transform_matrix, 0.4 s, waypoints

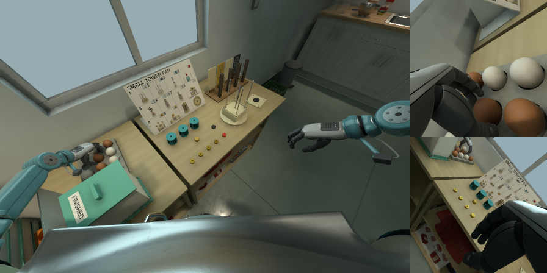R 341 -353 253, 3 2 -100, 51 86 3, 25, tips 15 27 125, 21 67 125, 5 67 125. L 452 526 49, 11 10 -99, -97 21 -9, 51, tips 15 -14 125, 21 -80 126, 4 -80 125. Base. Head -3 55. Camera 110 -4 674, 57 -3 -82, -5 -100 0
right matrix: -0.862 0.506 0.027 0.341 0.506 0.862 0.022 -0.353 -0.012 0.033 -0.999 0.253; gripper: 0.025; thumb: 0.015 0.027 0.125; index: 0.021 0.067 0.125; middle: 0.005 0.067 0.125
left matrix: -0.194 -0.975 0.110 0.452 -0.973 0.205 0.102 0.526 -0.122 -0.087 -0.989 0.049; gripper: 0.051; thumb: 0.015 -0.014 0.125; index: 0.021 -0.080 0.126; middle: 0.004 -0.080 0.125
base: 0.000 0.000 0.000
head: -0.054 0.958

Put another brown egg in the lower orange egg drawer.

right matrix: -0.862 0.505 0.033 0.341 0.506 0.862 0.019 -0.353 -0.018 0.033 -0.999 0.253; gripper: 0.026; thumb: 0.015 0.026 0.124
left matrix: -0.194 -0.975 0.110 0.452 -0.973 0.205 0.104 0.526 -0.124 -0.087 -0.988 0.045; gripper: 0.041; thumb: 0.015 -0.020 0.125; index: 0.021 -0.075 0.126; middle: 0.004 -0.075 0.125
